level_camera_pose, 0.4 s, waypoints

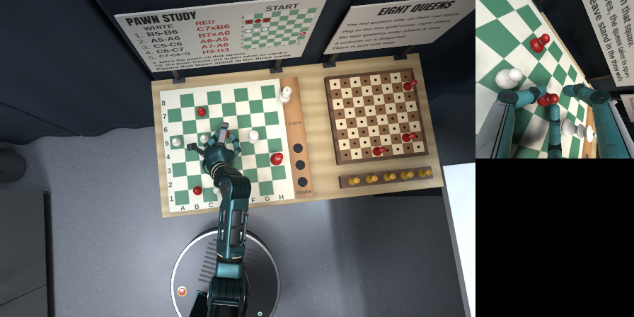R -39 979 202, 13 57 81, 90 -41 14, 33, tips 0 -25 153, 22 13 152, -21 12 152. Base. Camera 1015, 0 99 12, 100 0 0
R490745300513557581590459514033t500500500i500500500m500500500 B500500500

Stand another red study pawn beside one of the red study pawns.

R490745300513557581590459515020t500509500i493496500m507496500
